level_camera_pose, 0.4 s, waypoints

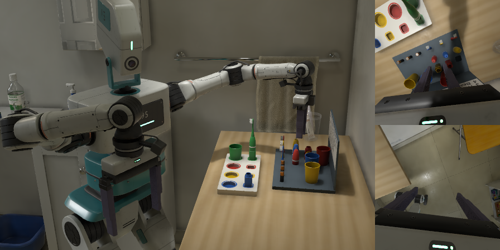R -143 566 915, 0 100 0, -67 0 -74, 128. L 427 672 1664, -1 100 -2, 45 2 89, 38. Base. Camera 816, -1 35 94, 100 4 0
R464642479500600500433500426128 L607668666499600498545502589038 B500500500

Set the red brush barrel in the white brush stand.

R464641479 L618673675500600499523501597038
